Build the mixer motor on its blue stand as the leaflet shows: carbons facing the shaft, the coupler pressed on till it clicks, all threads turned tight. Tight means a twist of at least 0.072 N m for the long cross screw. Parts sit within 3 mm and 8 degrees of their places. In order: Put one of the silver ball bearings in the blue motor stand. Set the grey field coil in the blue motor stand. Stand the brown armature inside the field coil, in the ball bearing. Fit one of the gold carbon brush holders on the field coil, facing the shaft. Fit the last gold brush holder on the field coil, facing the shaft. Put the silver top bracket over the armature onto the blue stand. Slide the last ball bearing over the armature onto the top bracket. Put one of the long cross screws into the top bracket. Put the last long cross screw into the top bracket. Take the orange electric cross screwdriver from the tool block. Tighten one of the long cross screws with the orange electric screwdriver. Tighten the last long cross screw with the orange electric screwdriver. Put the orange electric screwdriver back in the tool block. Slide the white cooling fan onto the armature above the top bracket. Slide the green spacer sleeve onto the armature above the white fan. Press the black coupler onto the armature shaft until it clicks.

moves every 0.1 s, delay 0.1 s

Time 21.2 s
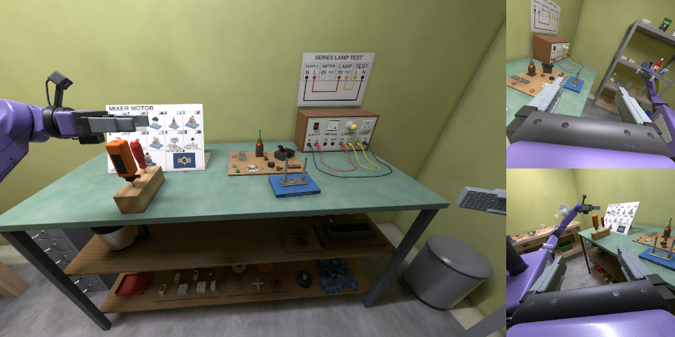C530 R562538284409507541541499591094e630589201 L432529354597507525526483405094e372571270

hold
R500499500 L500499500
R500496500e500496500 L500496500e500496500
R500491500e500491500 L500491500e500491500
R500485500e500485500 L500485500e500485500
R500479500e500479500 L500479500e500479500
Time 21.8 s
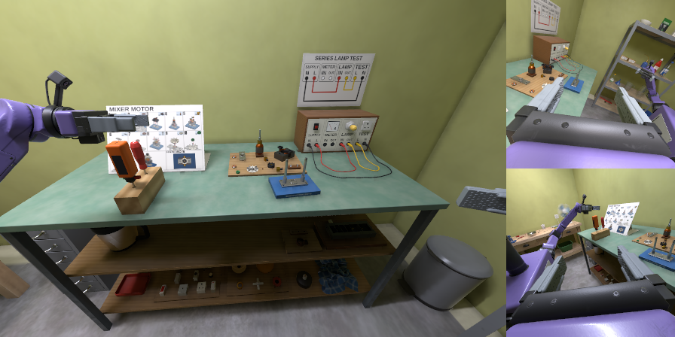C530 R562538284409507541541499591094e630589201 L432529354597507525526483405094e372571270

R500474500e500475500 L500474500e500475500
R500469500e500470501 L500469500e500470500
R500465500e501467502 L500465500e501467501
R500467500e501468501 L500467500e501468501
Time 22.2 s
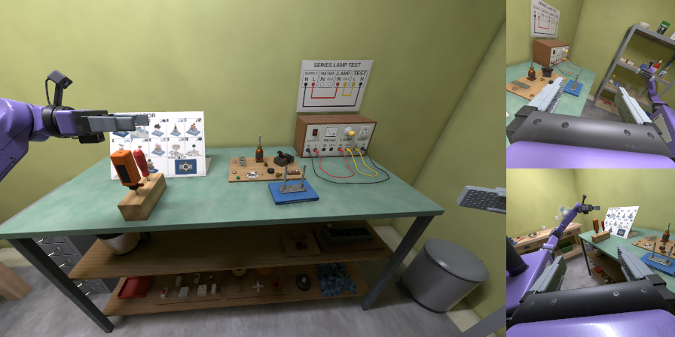C530 R562537284409507541541499591094e630589201 L432528354597507525526483405094e372571270

R500469500e501471501 L500470500e501471501
R500473500e500474500 L500473500e500474500
R500473500e500474500 L500473499e500473500
R500474500e500474500 L500474499e500474500
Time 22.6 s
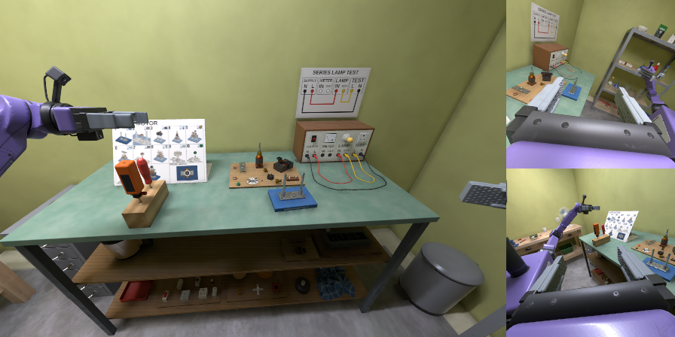C530 R562536284409507541541499591094e630588202 L432527354597507525526483405094e372570270

R500476499e500476500 L500476499e500476500
R500478499e500478500 L500478500e500478500
R500479500e500479499 L500479501e500479500
R500478500e500478500 L500477500e500478500
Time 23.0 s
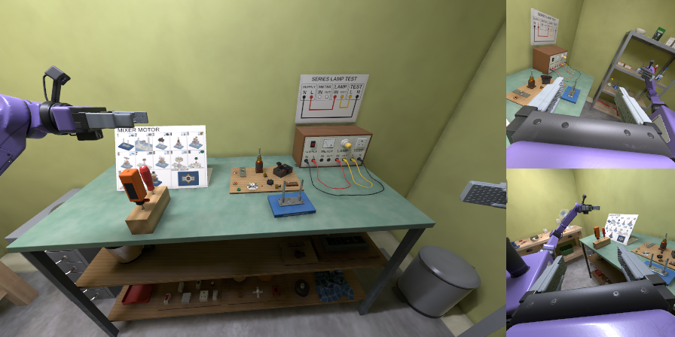C530 R562536284409507541541499591094e630588202 L432527354597507525526483405094e372570270

R500478500e500478500 L500477500e500478500
R500478500e500478500 L500478500e500478500
R500477500e500477500 L500477500e500477500
R500477500e500477500 L500478500e499477500
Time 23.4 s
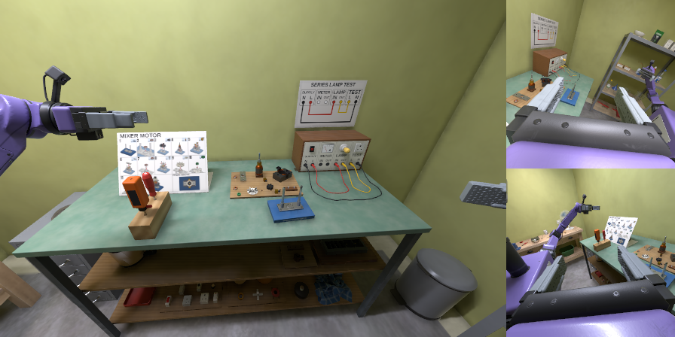C530 R562536284409507541541499591094e630588202 L432527354597507525526483405094e372570270

R500475500e500474500 L500474500e499474500
R500473500e500472499 L500472500e499472500
R500469500e500469500 L500469500e500469500
R500469500e500469500 L500469500e500469500
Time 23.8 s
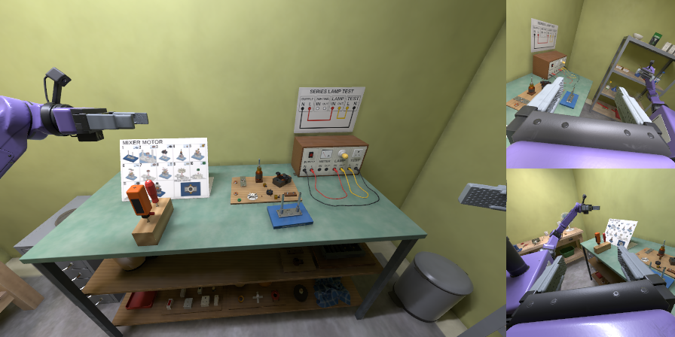C530 R562537284409507541541499591094e630588202 L432528354597507525526483405094e372570270

R500468500e500469501 L500468500e500469500
R500468500e500469500 L500468500e500469500
R500469500e500469500 L500469500e500469500
R500469500e500469500 L500469499e500469499
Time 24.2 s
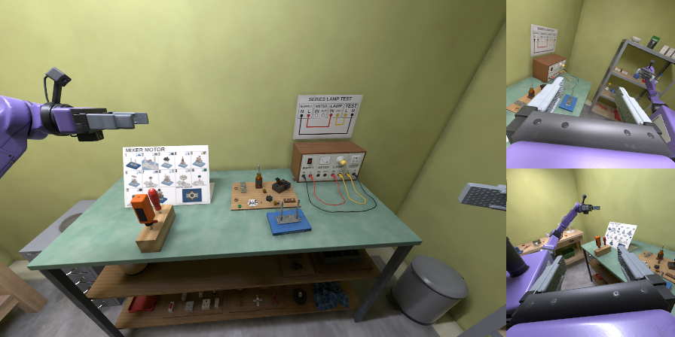C530 R562536284409507541541499591094e630588202 L432527354597507525526483405094e372570270

R500472500e500471499 L500472499e500471499
R500474500e500474500 L501474499e500474500
R500475500e500475500 L500475500e500475500
R500475500e500475500 L500475500e500475500
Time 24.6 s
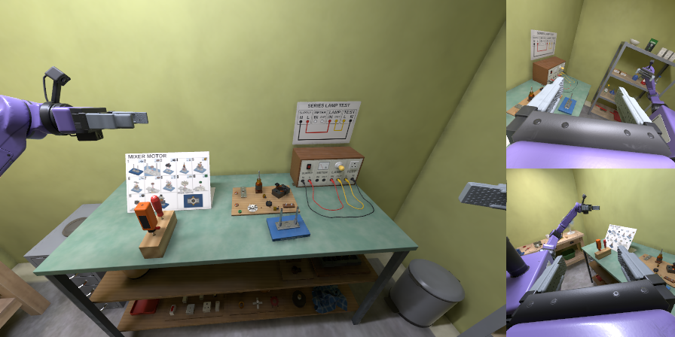C530 R562536284409507541541499591094e630588202 L432527354597507525526483405094e372570270

R500476500e500476499 L500476500e500476500
R500479499e499479498 L500480500e499479499
R500484499e499483497 L500485500e499482499
L500491500
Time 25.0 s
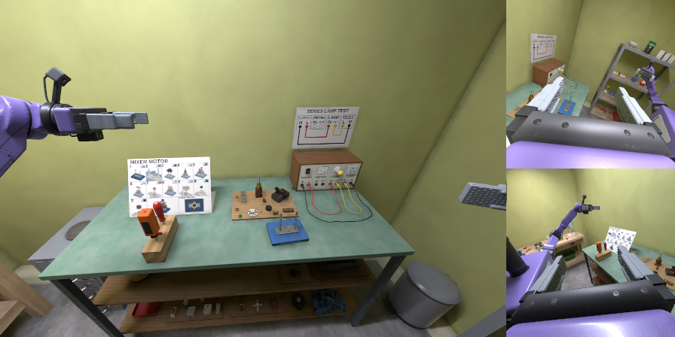C530 R562537284409507541541499591094e630589201 L432528354597507525526483405094e372571270

L500495500
hold
hold
hold
R500499500
